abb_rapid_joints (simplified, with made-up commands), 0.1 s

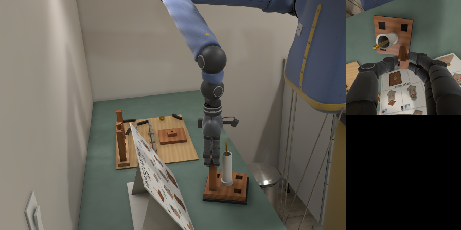R joints 102 -2 -115 112 -62 1 127, 529 187 165, 1 1 -100, 26 96 1, 18, tips 0 -21 176, 15 20 178, -15 20 178. Torso joints 880. Base. Camera 707 1293 850, -4 -91 -41, -100 7 -6
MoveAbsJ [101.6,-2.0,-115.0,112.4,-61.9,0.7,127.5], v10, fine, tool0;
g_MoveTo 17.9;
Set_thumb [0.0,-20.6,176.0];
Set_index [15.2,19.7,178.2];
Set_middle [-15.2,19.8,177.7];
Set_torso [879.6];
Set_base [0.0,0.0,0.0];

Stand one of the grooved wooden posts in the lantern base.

MoveAbsJ [101.6,-1.9,-115.0,112.3,-61.9,0.7,127.3], v10, fine, tool0;
g_MoveTo 3.6;
Set_thumb [0.0,-17.6,175.0];
Set_index [15.2,16.7,177.2];
Set_middle [-15.2,17.8,176.7];
Set_base [0.2,-0.1,0.0];
